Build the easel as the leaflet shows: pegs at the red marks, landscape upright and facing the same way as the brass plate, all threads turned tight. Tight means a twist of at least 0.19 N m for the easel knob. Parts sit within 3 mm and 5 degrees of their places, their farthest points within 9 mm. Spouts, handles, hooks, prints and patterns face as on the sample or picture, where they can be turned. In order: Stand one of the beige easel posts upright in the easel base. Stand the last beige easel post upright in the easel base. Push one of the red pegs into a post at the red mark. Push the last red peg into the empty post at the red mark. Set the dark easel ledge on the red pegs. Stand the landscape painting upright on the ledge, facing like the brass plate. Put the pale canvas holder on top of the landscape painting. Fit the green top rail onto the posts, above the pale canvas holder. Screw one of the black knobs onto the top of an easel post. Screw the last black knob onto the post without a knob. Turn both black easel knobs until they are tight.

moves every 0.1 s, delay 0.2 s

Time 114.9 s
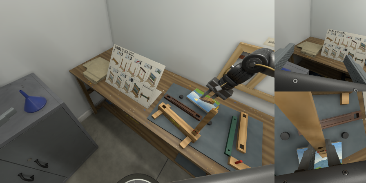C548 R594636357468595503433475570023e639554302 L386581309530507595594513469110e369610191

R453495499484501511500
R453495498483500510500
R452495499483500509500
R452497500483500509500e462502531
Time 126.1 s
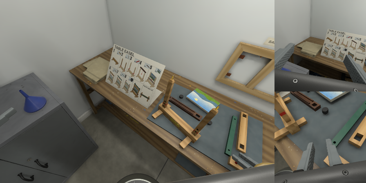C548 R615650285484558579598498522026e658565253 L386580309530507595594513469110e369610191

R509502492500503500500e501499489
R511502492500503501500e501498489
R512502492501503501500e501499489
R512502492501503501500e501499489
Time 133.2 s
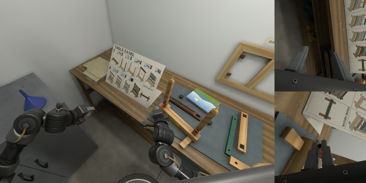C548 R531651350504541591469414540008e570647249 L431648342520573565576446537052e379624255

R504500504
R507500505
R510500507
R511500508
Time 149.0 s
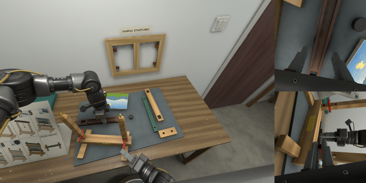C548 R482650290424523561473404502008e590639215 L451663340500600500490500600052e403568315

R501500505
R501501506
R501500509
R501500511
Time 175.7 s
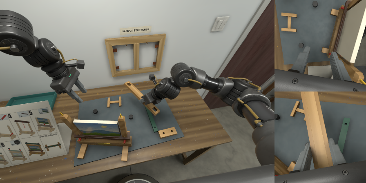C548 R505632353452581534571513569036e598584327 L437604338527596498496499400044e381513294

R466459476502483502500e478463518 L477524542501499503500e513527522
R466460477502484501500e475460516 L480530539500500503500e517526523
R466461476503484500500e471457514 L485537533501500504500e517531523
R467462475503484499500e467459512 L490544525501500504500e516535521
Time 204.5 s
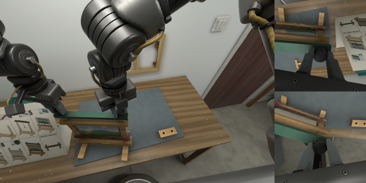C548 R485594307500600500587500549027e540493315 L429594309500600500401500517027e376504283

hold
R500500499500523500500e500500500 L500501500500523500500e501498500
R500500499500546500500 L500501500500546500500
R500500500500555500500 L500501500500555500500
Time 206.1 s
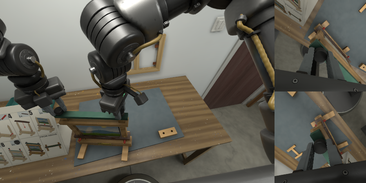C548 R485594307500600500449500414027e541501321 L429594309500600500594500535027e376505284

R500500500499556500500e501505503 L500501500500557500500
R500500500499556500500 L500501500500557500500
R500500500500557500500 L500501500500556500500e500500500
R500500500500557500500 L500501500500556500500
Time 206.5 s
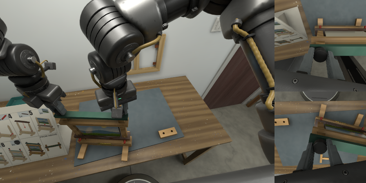C548 R485594307500600500402500479027e542504323 L429594309500600500589500454027e376505284

R500500500500556500500 L500501500500556500500
R500500500500556500500e500502501 L500501500500557500500e499501500
R500500500500556500500e500493496 L500501500500556500500
R500500499500556500500 L500501500500556500500
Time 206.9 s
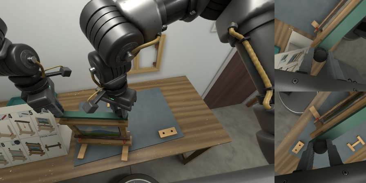C548 R485594307500600500419500559027e542506324 L429594309500600500525500403027e376505284

R500500499500557500500e501501501 L500501500500557500500
R500500500500556500500 L500501501500556500500
R500500501500556500500 L500501501500556500500e500500500
R500500500500556500500e501501501 L500501500500556500500
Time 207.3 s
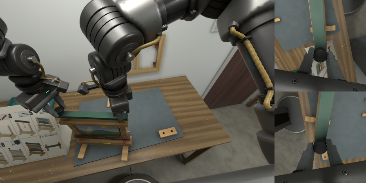C548 R485594306500600500489500599027e542506324 L429594309500600500446500416027e376506285

R500500500500553500500e500493496 L501501500500553500500
R500500500500533500500 L500501500500533500500
R500500500500513500500 L500501500500513500500
hold
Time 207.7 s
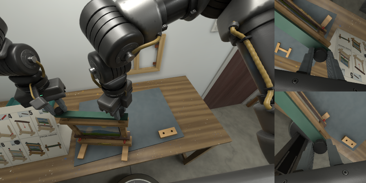C548 R485594307500600500555500584027e542505324 L429594309500600500405500470027e376505285

hold
R500500500500500500510 L500501500500499500510
hold
hold
hold
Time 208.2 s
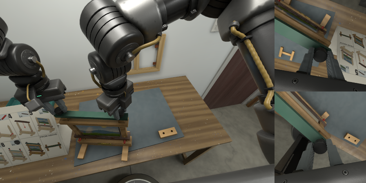C548 R485594306500600500557500582027e542505324 L429594309500600500404500472027e376505285

R500500500500496500500 L500500500500496500500
R501500500500477500500 L501499500500477500500
R501500500500456500500e501493496 L501499500501456500500
R500500500500446500500 L500500500501446500500
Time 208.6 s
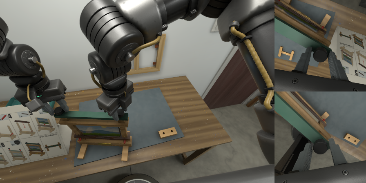C548 R485594306500600500552500586037e542505323 L429594309500600500406500466037e376506285

R500500500500444500500 L500500500500444499500e500498498
R500500500500444500500 L500500500500444499500
R500500500500443500500 L500500500500443500500
R500500500500443500500e500492495 L500500499500443500500
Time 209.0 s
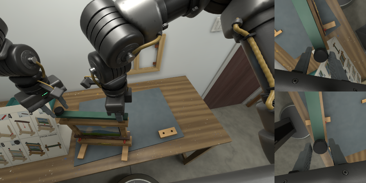C548 R485594307500600500477500597037e542502322 L429594309500600500457500410037e376505284

R500499500500443501500 L501500500500443500500
R500499499500443501500 L500500500500443500500e501498499
R501500500501444500500 L500500499500443500500
R501500500501444500500e498492494 L500499500500444500500
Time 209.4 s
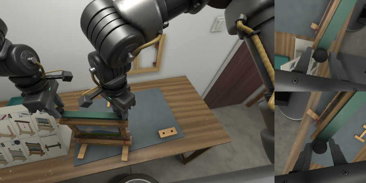C548 R485594306500600500418500557037e541500320 L429594309500600500528500404037e376506285

R500500500500444500500 L500500500500445499500
R500500500500443500500 L500500500500444499500e500498498
R499500500500444500500 L500500500500443500500
R500499499500444500500e499493494 L500499500500444500500
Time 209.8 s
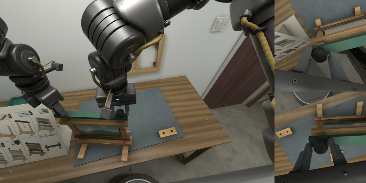C548 R485595307500600500406500467037e541497318 L429594309501600500594499466037e376505284

R501500500500444500500 L501500499500444500500
R500500500500443500500 L500500499500443500500
R500500500500444501500e499493494 L500500500500444500500e502498500
R500500500500443501500 L500500500500443500500
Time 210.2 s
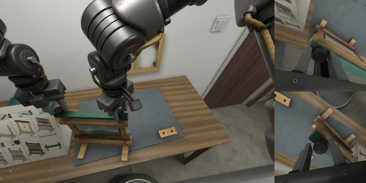C548 R485594306500600500461500408037e540494316 L429594309500600500588500547037e376505284

R500500500500444500500 L500500500500444500500
R500500500500443500500 L501500500500443500500e500499500
R500499500500444500500 L500500500500444499500
R500499500500444500500e498492492 L500500500500443499500
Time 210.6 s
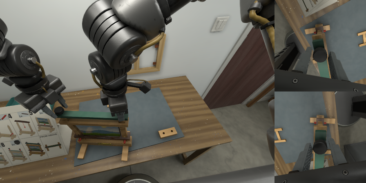C548 R485594307500600500542500409037e540492313 L429594309500600501525499597037e376505284

R500500500500444500500 L500500500499444500500
R500500499500444500500 L500499500499444500500e502497500
R501500500500444500500 L501499500500444500500
R501500500500444500500 L501500500500444500500
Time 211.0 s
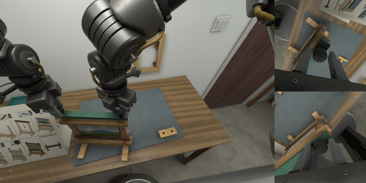C548 R485594307500600500596500470037e539489310 L429594309500600500444500583037e377504284

R500500500500447500500e498494493 L500500500500447500500e500499499
R500500500500467500500 L500500500500467500500
hold
hold
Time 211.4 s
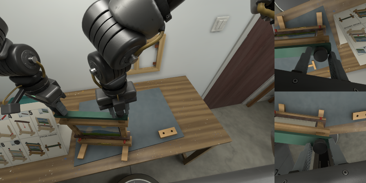C548 R485594306500600500589500545037e538487308 L429594309500600500402500521037e377504284

R500500500500500501486 L500500500500500500486
hold
R500500500500500500500
hold
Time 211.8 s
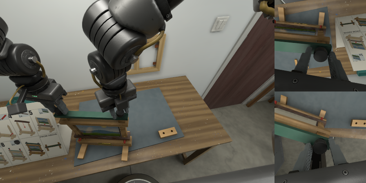C548 R485594306499600500587501549028e538487308 L429594309500600500401500516037e377504284

hold
hold
R501500500500504500500 L501500500500504500500
R501500500500523500500 L500500500500523500500
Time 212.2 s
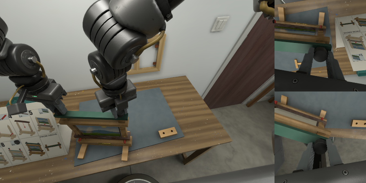C548 R485594307500600500587500549027e538487308 L429594309500600500401500516027e377504284

R500500499500544500500 L500500500500544500500
R500500500500554500500e501504505 L500500500500554500500e500499499
R500500500499556500500 L500500500500556500500
R500500500499556500500 L500500499500557500500
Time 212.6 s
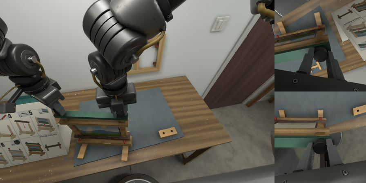C548 R485594306499600500600501498027e539488310 L429594309500600500424500565027e377504284

R500500499500556500500 L501500500500556500500e500500500
R500500500500556500500 L500500500500556500500
R500500500500556500500e501504505 L500500500501556500500
R500500500499556500500 L500500500501556500500
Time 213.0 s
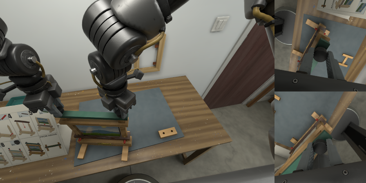C548 R485594306500600500573501431027e539490312 L429594309500600500487500599027e376504284

R500500499499556500500 L500500500500556500500e501499500
R500500499499557500500 L500500500501557500500
R501500500499557500500e502505505 L500500500501557500500
R500500500499556500500 L501500500501556500500
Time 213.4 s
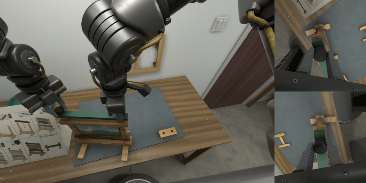C548 R485594306500600500488500401027e540494315 L429594309500600500572500569027e376505284

R500500499499556500500 L500500500501556500500e501499500
R500500499500556500500 L500500501501556500500
R500500499500556500500 L500500501501556500500
R500500500499556500500e502506504 L501500500500556500500e500501500
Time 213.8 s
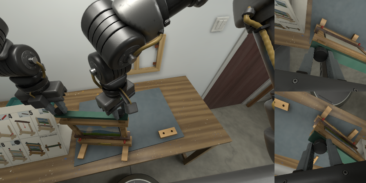C548 R485595306500600500425500434027e540496317 L429595309500600500600500504027e376505284

R500500500499556501500 L500500500500556500500
R500500500500557501500 L500500500500557500500
R500500500500556501500 L500500500500556500500e499499500
R500500500500557500500 L500500500500556500500
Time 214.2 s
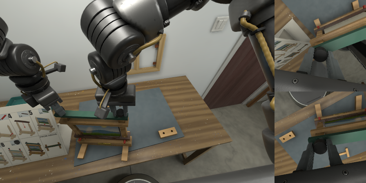C548 R485594306500600500402500521027e541499319 L429594309500600500563500422027e376506285

R500500500500557500500e501505504 L500500500500557500500
R500500500500556501500 L500500500500556500500
R500500500500556500500 L501500500501556500500e500499499
R500500500500556500500 L501500500501556500500
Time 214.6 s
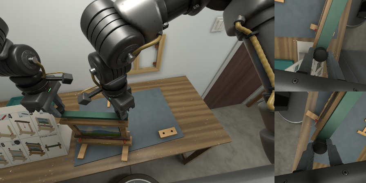C548 R485595306500600500450500587027e542502322 L429594309500600500485500401027e376506285

R500500500500557500500e500504503 L500500500500557500500
R500500500500557500500 L500500500500557500500
R500500500500553500500 L500500500500553500500e500500500
R500500500500533500500 L500500500501533500500
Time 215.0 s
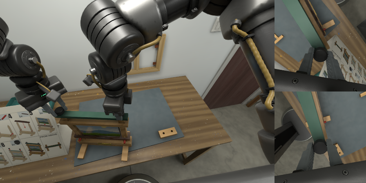C548 R485595306500600500521500598027e542504323 L429595309500600500423500437027e376506285

L501500500501512500500
L501500500500502500500
hold
hold
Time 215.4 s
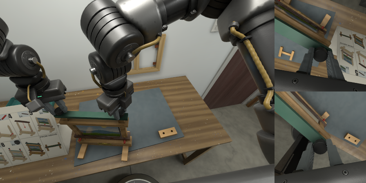C548 R485595307500600500557500582027e542505324 L429595309500600500404500472027e376506285

R500500500500500500510 L500500500500500500510
hold
hold
hold
R500500499500496500500 L500500500500496500500
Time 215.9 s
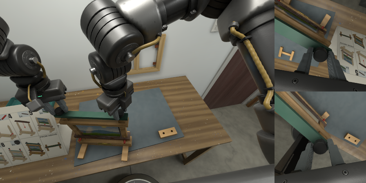C548 R485595307500600500557500582037e542505324 L429595309500600500404500472037e376506285

R501500499500477500500 L500500499500477500500
R501500500501456500500e500493496 L500500499500456500500e499499498
R500500500501446500500 L500500500501446500500
R500500500500445500500 L501499500501444500500
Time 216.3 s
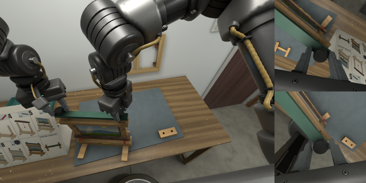C548 R485595306500600500527500596037e542504323 L429595309500600500419500442037e376506285

R500499500500444500500e500493496 L500500500500444499500e500499499
R500500501500444500500 L500500500500444499500
R500500500500443500500 L500500500500444500500
R500500500500444500500e500493495 L500500499500444500500e501499500
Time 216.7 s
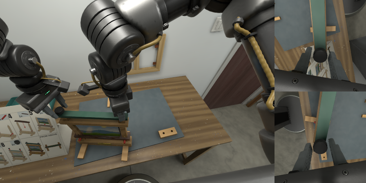C548 R485595306500600500456500590037e541502322 L429595309500600500477500403037e376506285

R500499500500444500500 L500500500500444500500
R501500500500444500500 L500500500500443500500
R500500499500444501500 L500500500500443500500e500499499
R500500500500444500500e499492494 L500500500500444499500
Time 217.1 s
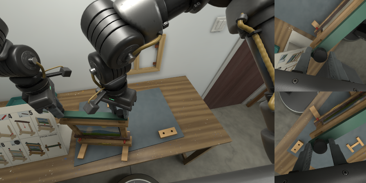C548 R485595307500600500404500528037e541500320 L429595309500600500557500418037e376505285

R500500500501443500500 L501499500500444500500
R500500500501443500500 L500499499500443500500
R500500499500444500500e500493495 L500500499500444500500e501499500
R501499500500444500500 L500500500500444500500
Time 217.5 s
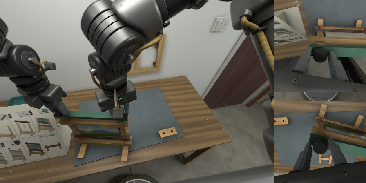C548 R485595306500600500420500440037e540496317 L429594309500600500600500497037e376505285

R500499500500443500500 L500500500500443500500
R500500500500443500500e499494494 L501500500500443500500e500498500
R500500500500444500500 L500500500500444500500
R500500500500444500500 L500500500500444500500
